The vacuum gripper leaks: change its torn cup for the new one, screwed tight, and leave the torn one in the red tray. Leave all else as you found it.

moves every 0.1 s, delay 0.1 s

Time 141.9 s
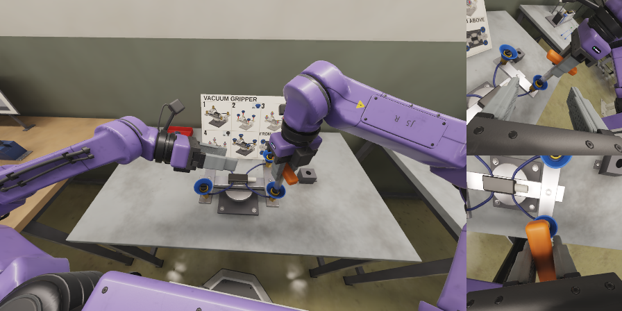C548 R533584309500600499599501516028e607551277 L499572313591540514532456416074e374570273 E509548

R499501500500583501500e499517507
R499501500500583500500
R499501500500583501500
R499500500500580501500
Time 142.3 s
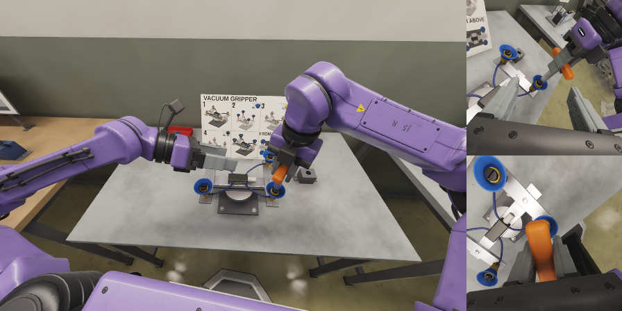C548 R533584309499600500574501433028e607555279 L499572313591540514532456416074e374570273 E509548

R500498500500559501500
R499495500500535501500
R500492501
R499490500500500500500
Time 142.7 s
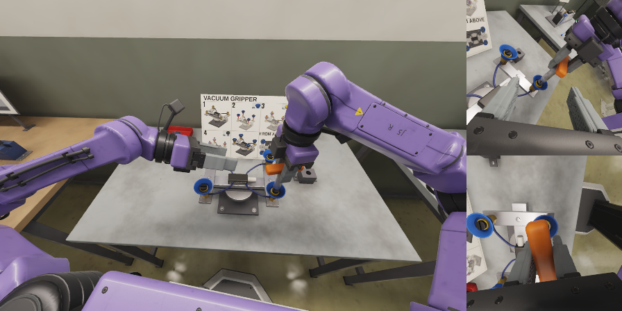C548 R533584309499600501513501401028e606559281 L499572313591540514532456416074e374570273 E509548

R500492500501476500500
R500495500500451500500
R500498500500431500500
R500499500500422500500
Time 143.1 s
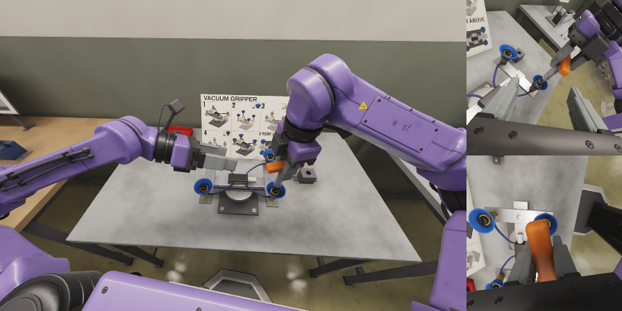C548 R533582309499600501528501404028e606556280 L499572313591540514532456416074e374570273 E509548

R500499500500418500500
R500499500500417500500e501489495
R500499500500417500500
R500500499500417500500
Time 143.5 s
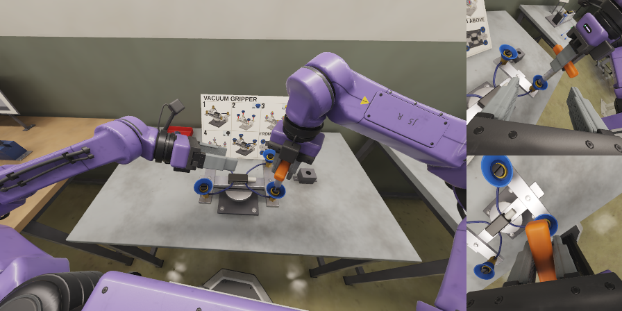C548 R532581309499600499591501458028e607552278 L499572313591540514532456416074e374570273 E509548

R500500499500417500500
R501500499500417500500
R501499500500416500500
R500499500500416500500
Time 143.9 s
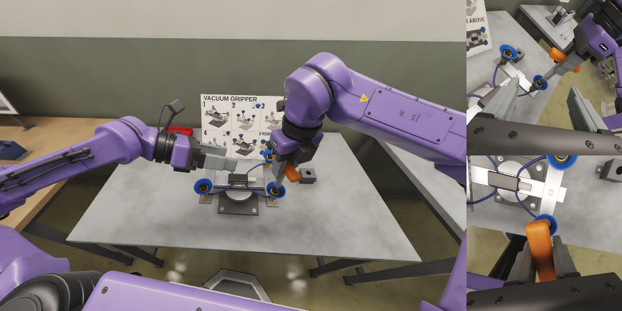C548 R532582309500600499590501545028e607548276 L499572313591540514532456416074e374570273 E509548

R500499500500416500500
R500500500500421500500e500493496
R500499499500442500500
R500500500500466500500
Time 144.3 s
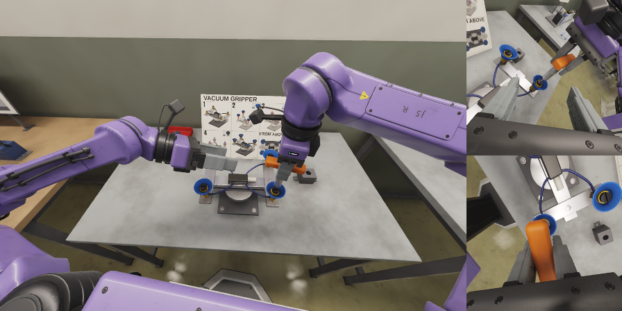C548 R533582309501600499521501598028e606544275 L499572313591540514532456416074e374570273 E509548

hold
hold
R500499500
hold
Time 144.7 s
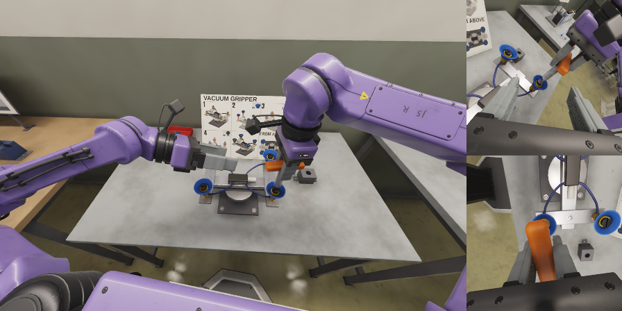C548 R533582309501600500492501600028e606544274 L499572313591540514532456416074e374570273 E509548

hold
R500502499499500500500
R500504499
R500507499
R500509500500504500500
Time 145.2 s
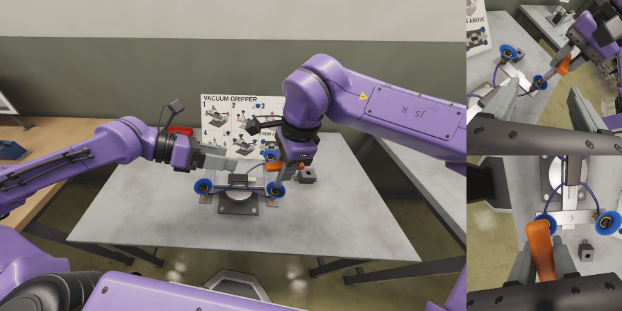C548 R533582309501600499491501600028e606544275 L499572313591540514532456416074e374570273 E509548

R500507500500525500500
R500505499500550500500
R500502499499570500500
R500501499499579500500
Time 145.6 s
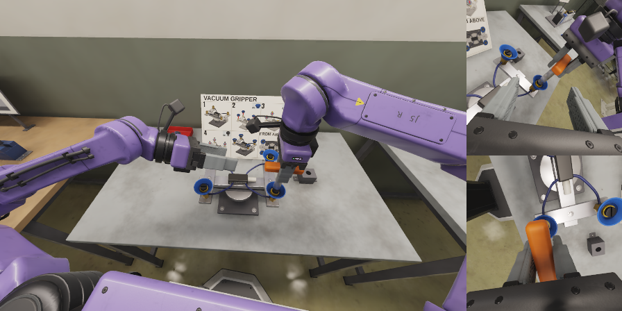C548 R533584309501600499521501598028e607546275 L499572313591540514532456416074e374570273 E509548

R500501499499582500500e501513506
R500501499499583500500
R500501499499583500500
R500501499499583500500
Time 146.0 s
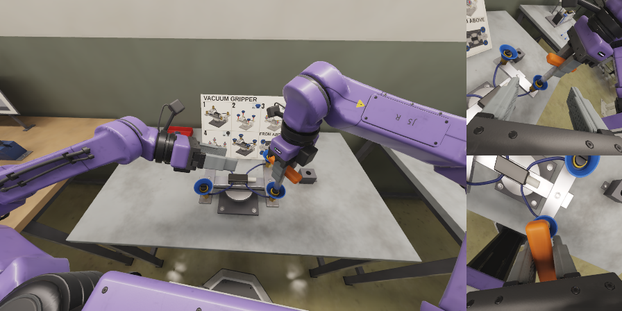C548 R533584309500600499588501547028e607549276 L499572313591540514532456416074e374570272 E509548

R499501499499584500500e501516506
R499501499499584500500
R499501499499584500500
R499501499499583500500
